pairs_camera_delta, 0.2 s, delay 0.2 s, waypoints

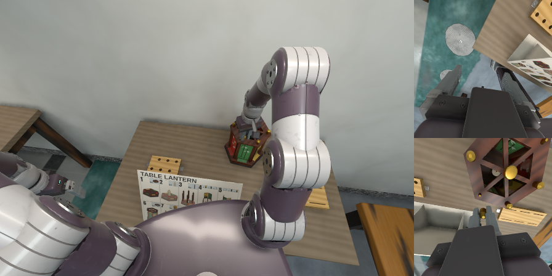R 168 -8 785, 1 56 83, 97 -22 14, 16. L -480 200 601, 1 57 82, 98 -17 11, 94. Base. Camera 920, 0 -56 -83

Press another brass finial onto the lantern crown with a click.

R: position x=-12 y=-14 z=+21 rotation rx=-0.3 ry=-0.1 rz=-0.2 grip=-16 | L: position x=+1 y=+0 z=+0 rotation rx=+0.4 ry=-0.3 rz=+0.2 | base forward=+0 left=+0 turn_left=+0.0
